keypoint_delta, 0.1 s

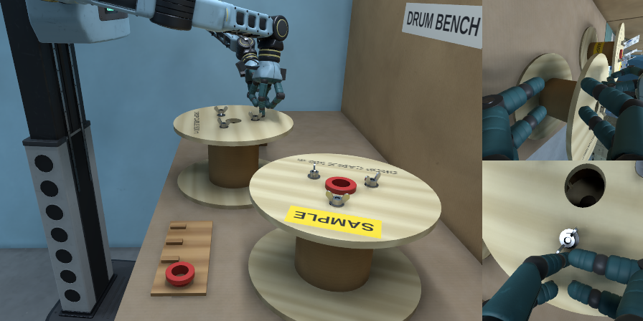R 62 293 1016, -10 95 -29, -36 24 90, 0, tips 1 4 131, 19 13 105, -19 12 106, -19 -12 106. L 69 295 1236, 24 54 -81, 5 -84 -54, 38, tips 19 27 131, 19 -27 131, -19 -27 131, -19 27 131. Base. Camera 1299, 0 40 92, 100 0 0

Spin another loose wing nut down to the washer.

R480501475502500500502500499t499496501i500501501m500500500r500500501 L499499498501497498501505503t500501500i500499500m500499499r500500500 B500500500
